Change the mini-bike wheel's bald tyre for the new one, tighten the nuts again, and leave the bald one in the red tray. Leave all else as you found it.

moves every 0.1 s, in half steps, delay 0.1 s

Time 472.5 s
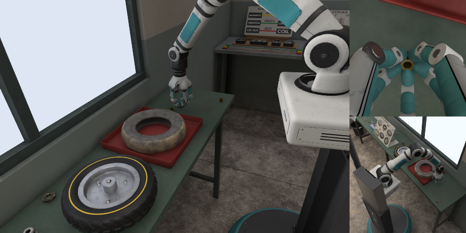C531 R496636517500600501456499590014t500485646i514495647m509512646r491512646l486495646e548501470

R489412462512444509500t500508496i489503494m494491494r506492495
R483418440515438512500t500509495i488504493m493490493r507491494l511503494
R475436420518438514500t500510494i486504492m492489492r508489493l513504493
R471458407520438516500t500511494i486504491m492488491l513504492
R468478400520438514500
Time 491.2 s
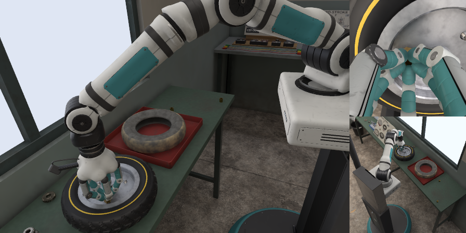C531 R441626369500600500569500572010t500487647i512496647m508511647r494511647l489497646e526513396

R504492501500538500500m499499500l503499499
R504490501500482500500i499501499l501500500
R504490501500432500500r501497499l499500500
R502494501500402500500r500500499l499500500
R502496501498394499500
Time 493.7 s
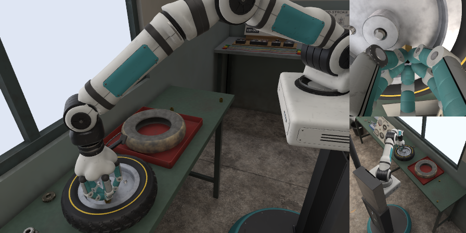C531 R442625369501600500512500401009t500488647i512496647m507511647r493510646l488496646e526512396

R504498501499392502500
R502498501499392502500
R502496501500394500500
R504498501500394500500
R504498501500392500500
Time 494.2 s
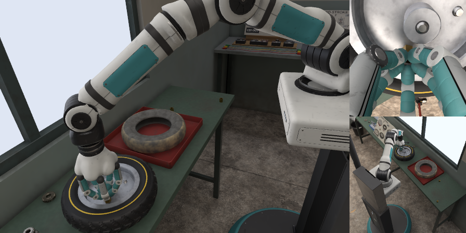C531 R442625369500600500590500456009t500488647i512496647m507511647r493510646l488496646e526512396

R501496503500406500500
R501496503500446500500
R504498501500482500500
R504498501
hold
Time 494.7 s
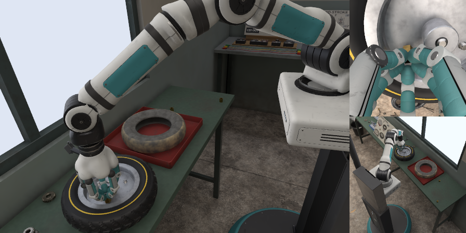C531 R442625369500600501600499509009t500488647i512496647m507511647r493510646l488496646e526512396

R502500501
R502510501
R502516501499512502500
R504510501499552502500
R504510501498590499500i500499501r500499500
R504510501498606499500m500498499
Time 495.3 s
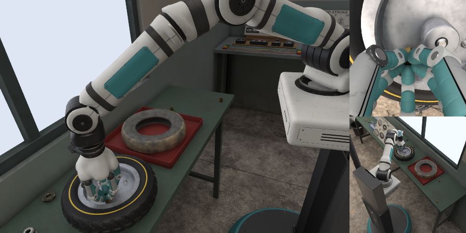C531 R441626369499600500600501493009t500488647i511497646m507511647r493510646l488496646e526512396

R504510501500608500500l501500500
R504510500500610500500
R504510500500610500500m499498499
R504510500500610500500i501500501r500498500
R504510501498608499500
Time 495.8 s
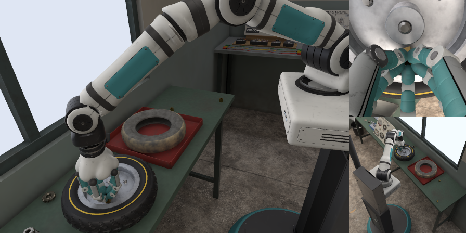C531 R441626369499600500549501413009t500488647i511496646m508510647r493510647l488497647e526512396

R504510501498608499500l502500500
R504510501500610500500
R504510500500610500500m498498499
R504510500500608500500
R504510501500608500500m499499499
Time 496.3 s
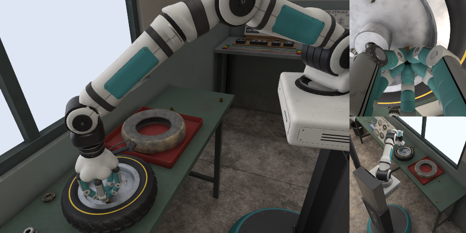C531 R441627369500600500454500411009t500487647i511495646m508510647r493510647l488496647e526513396

R504510501498608499500i502502502m499500500
R504508501498610499500l502500499
R504508500500610500500
R504510500500608500500r500499499
R506508500500608500500t500502499i501502500
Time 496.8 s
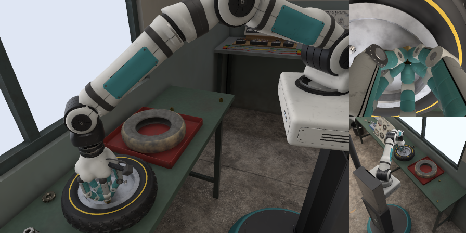C531 R441627369500600500401500490009t500487647i512496648m508510647r493510647l488496647e525513396

R506508500500610500500l502501498
R504508500500610500500
R504508500500608500500i500501499
R504508501500608500500m500499499l503500499
R504506501499610502500i499501499
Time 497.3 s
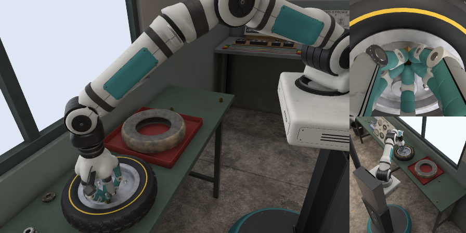C531 R441627369500600501437500578009t500488646i513497647m507510647r493510647l487497646e525513396

R504506500499610502500
R504506500500608500500i499500499l504500499
R502506501500608500500i498500499m499498499r500497499l504499499
R502506501499610502500
R504506501499610502500
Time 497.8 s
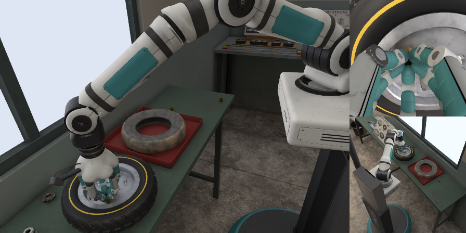C531 R441627369500600500530499595009t500488646i513497647m508511647r493511647l488497646e525513396

R504506501500606500500i498500500l504499499
R502498501500574500500
R502490501500528500500i498500499m498498499r500497500
R504490501500472500500
R504492501500424500500t500500501i499500499m499499500r500499500l501500500
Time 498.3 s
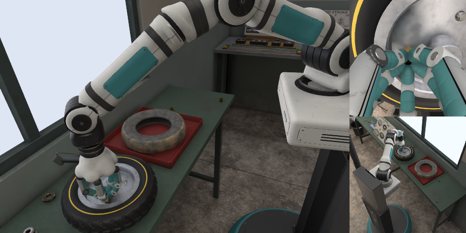C531 R441626369500600500586500552008t500488646i512496647m507510647r493509646l489496647e526512396

R504494501499398502500t500500501r500500499l500501500
R502496501499394502500t500501500m500500499
R502498501500394500500t500500499m500500499
R504498501501392498500t500500499r501500500l500500499
R504498501498392499500
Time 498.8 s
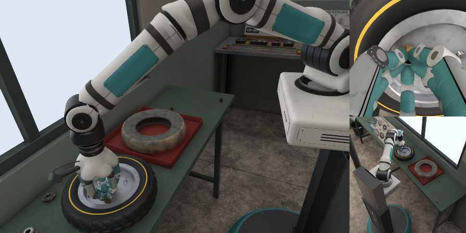C531 R441626369500600500517500598009t500488647i512496647m507510646r492510646l488496647e526512396

R502498501498392499500m500499500
R501498503500392500500
R501498503500392500500
R504496501500394500500
R504496501500394500500
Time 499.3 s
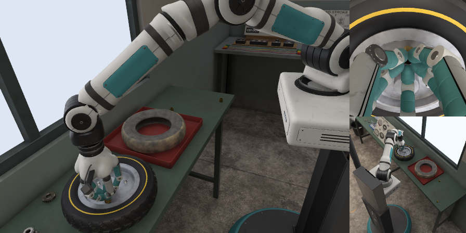C531 R441626369500600500426500568009t500487647i512496647m508510647r493510647l488496647e526512396

R502498501500392500500
R502498501498392499500
R502498501498394499500
R503498503500394500500
R503498503500392500500
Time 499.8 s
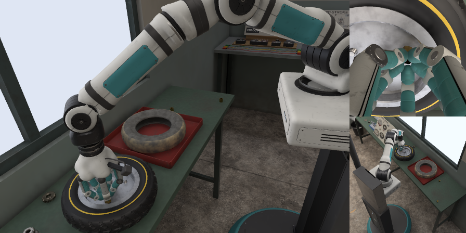C531 R441626369500600500403500476009t500487647i512496647m508510647r493510647l488496647e526512397

R502496501500392500500
R502496501499392502500
R504498501500392500500
R504498501500394500500
R502498501500394500500
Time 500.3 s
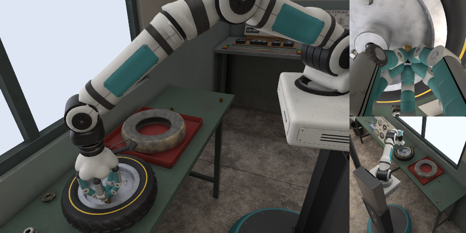C531 R442625369500600500468500405009t500487647i512496647m508510647r493510647l488496647e526512396

R502498501500392500500
R504498501500392500500
R504498501500392500500
R502496501500394500500
R502498501500394500500
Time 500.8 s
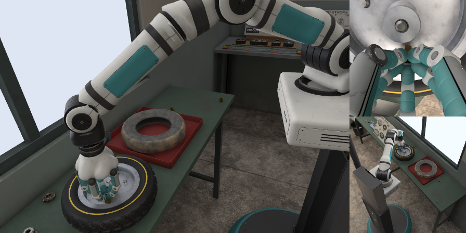C531 R442626369500600500562500421009t500487647i512496647m508510647r493510647l488496647e526512396

R502498501498392499500
R503498503498392499500
R503496503499412502500
R504496501499454502500
hold
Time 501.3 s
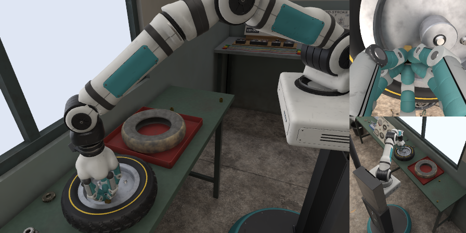C531 R442626369500600500600500503009t500487647i512496647m508510647r493510647l488496647e526512397

hold
hold
R501508503
R501518503500508500500
R502514501500544500500
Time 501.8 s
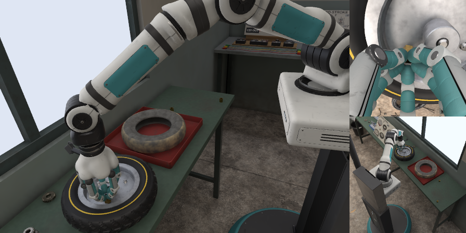C531 R442626369500600500600500509009t500487647i512496647m508510647r493510647l488496647e526512397

R504510500500584500500l501500500
R504510500500604500500i500500501
R504510500500608500500i500501501
R504510501500610500500
R504510501498610499500r500498500
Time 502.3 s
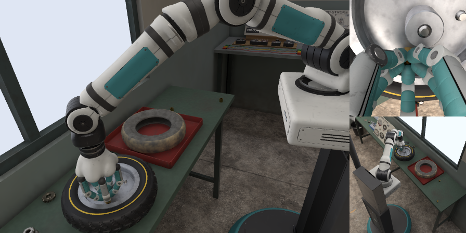C531 R441627369499600500582501442009t500487647i511495646m508510646r493511647l488496647e526513396

R503510499498608499500i501501501m499500501
R503510499500608500500r500498499
R503510499500608500500i501502501
R504510501500610500500m498500500
R504510501500610500500
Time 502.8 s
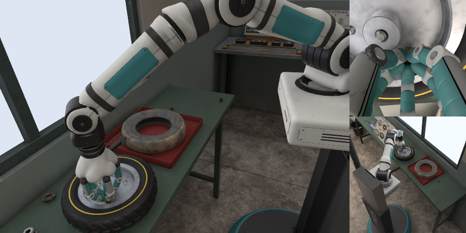C531 R441627369500600500496500400009t500487647i511495647m507509647r493510647l488496647e525513396

R502510501500608500500r501500500
R502510501499608502500r501500500
R504510501499610502500i502503501
R504510501500610500500m500501500
R504510501500608500500
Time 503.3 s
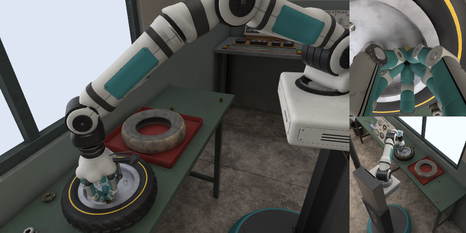C531 R441627369500600500414500449009t500487647i511495646m506509647r492510647l488496647e526513396

R504510501500608500500i502503501l502501499
R504508501500610500500
R504508501500610500500i503503501l502501499
R504508501500608500500
R504508501500608500500t500501500r501499499
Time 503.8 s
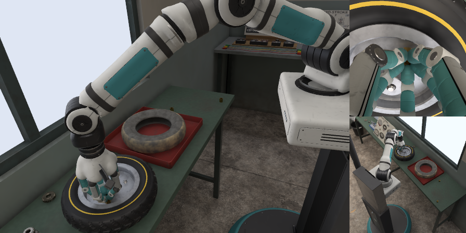C531 R441627369500600500410500544009t500487647i511496647m507510647r492510647l488496647e525513396

R504508501500610500500
R504508501500610500500i500501500m500499499
R504508501500608500500i499499499l503500499
R504506501500608500500i498499499r500498499
R504506501500610500500i498498499l503499499
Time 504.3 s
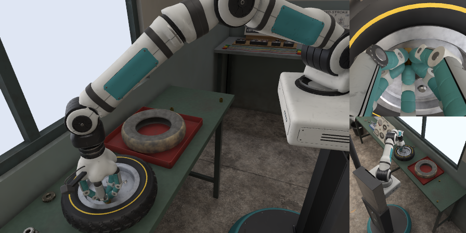C531 R441627369500600500488500599009t500488647i513498647m508511647r493511647l488497647e525513396

R504506501500610500500
R504506501500608500500i497499499m499498499
R504506501500608500500m498499500r500497500
R504500501500582500500l503498500
R504492501500538500500i497500499
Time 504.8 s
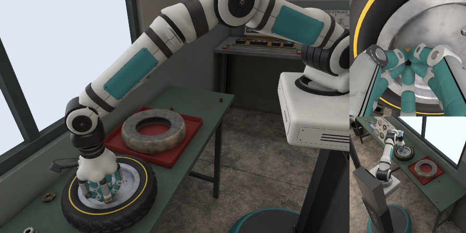C531 R441627369500600500576500565009t500488647i513496647m508509646r493511646l488497646e525513396

R502490501500482500500t500501499i497500499
R502492501500432500500i499501499r500499499l501500499
R504494501499402502500t500501500i499501500m500501500r500500499l500501500
R504496501499394502500i500501500
R502496501500394500500
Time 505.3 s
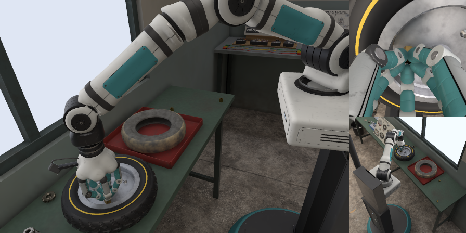C531 R442626369500600500557500582008t500487647i512496647m507510647r492510647l489496647e526512397

R502498501500392500500l500500499
R502498501500392500500m500499500
R504496501500394500500
R504498501500394500500
R501498503498392499500
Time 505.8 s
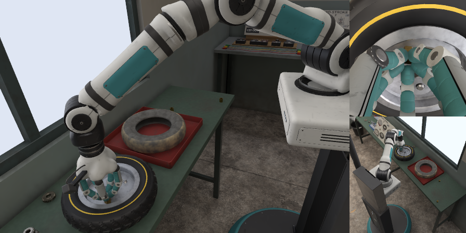C531 R442626369500600500463500593009t500488647i512496647m507510647r492510647l488496647e526512396

R501498503498392499500
R502498501500392500500
R504498501500392500500
R504498501500394500500
R501496503500394500500
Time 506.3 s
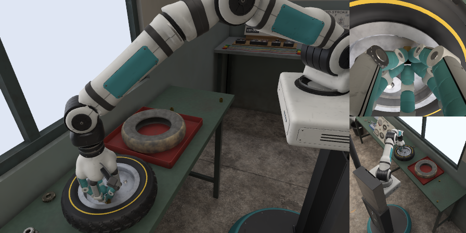C531 R442626369500600500402500519009t500488647i512496647m507510647r492510647l488496647e526512396

R502496501500392500500
R502498501500392500500
R504498501498392499500
R504498501498394499500
R502498501500394500500
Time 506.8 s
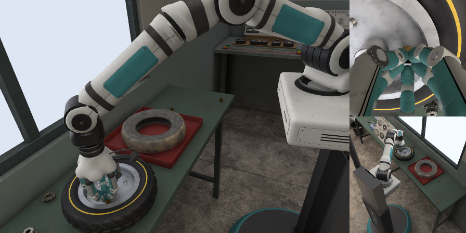C531 R442626369500600500431500428009t500488647i512496647m507510647r492510647l488496647e526512396

R502498501499392502500
R504498501500392500500
R503496503500392500500
R502496501500392500500
R502496501499394502500
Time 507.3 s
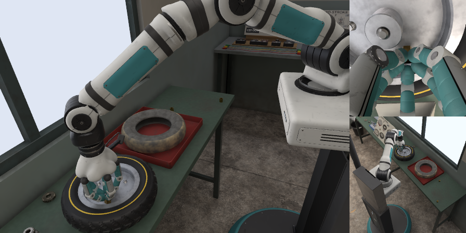C531 R442626369500600500522500403009t500488647i512496647m507510647r492510647l488496647e526512396

R504498501500394500500
R504498501500392500500
R502498501500392500500
R502498501500394500500
R501498503500406500500
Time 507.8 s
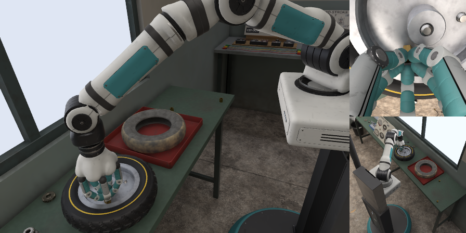C531 R442626369500600500594500465009t500488647i512496647m507510647r492510647l488496647e526512396

R503498503498444499500
hold
hold
R502496501
R502500501
R502514501
